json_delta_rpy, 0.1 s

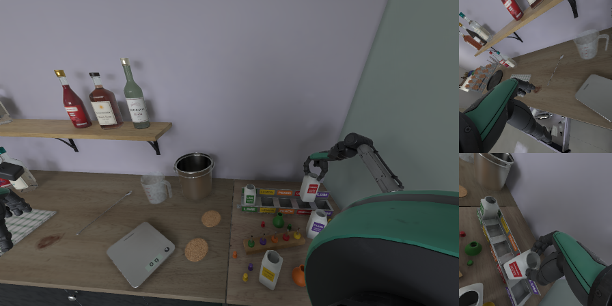R 330 -689 226, -1 1 -100, 100 -9 -1, 35, tips 15 20 125, 24 71 126, 6 71 125, -10 42 56, -22 42 51. L 572 207 321, 0 0 -100, -100 0 0, 96, tips 15 12 123, 21 -106 124, 4 -106 125, -13 -107 122, -28 -104 102. Base. Head -36 29. Camera 76 -53 656, 71 -51 -49, -58 -81 0

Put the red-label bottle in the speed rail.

{"right": {"position": {"x": -0.2, "y": 0.1, "z": -7.0}, "grip": 0.21}}
